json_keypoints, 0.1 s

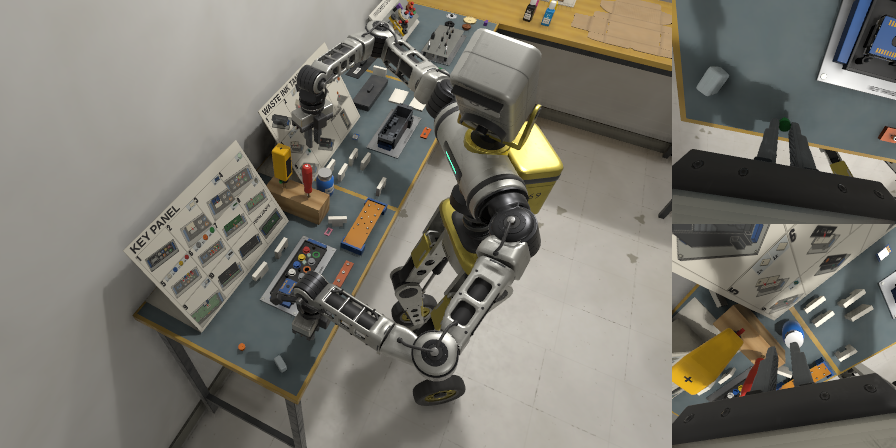R 399 -300 1052, 0 0 -100, -87 -50 0, 18. L 473 216 888, 0 0 -100, -58 -81 0, 15. Base. Camera 519 721 1960, -12 -61 -78, -99 16 2
{"right": {"points": [399.1, -299.0, 1171.7, 415.6, -290.1, 1051.6, 382.4, -309.2, 1051.7]}, "left": {"points": [472.8, 216.7, 1008.4, 463.1, 201.9, 888.4, 483.7, 230.6, 888.4]}, "base": [0.0, 0.0, 0.000]}

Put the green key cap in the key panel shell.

{"right": {"points": [399.1, -299.1, 1171.8, 415.6, -290.1, 1051.7, 382.4, -309.2, 1051.8]}, "left": {"points": [470.6, 202.0, 1037.8, 462.4, 189.6, 917.8, 479.6, 213.6, 917.8]}, "base": [-0.3, 0.0, 0.000]}
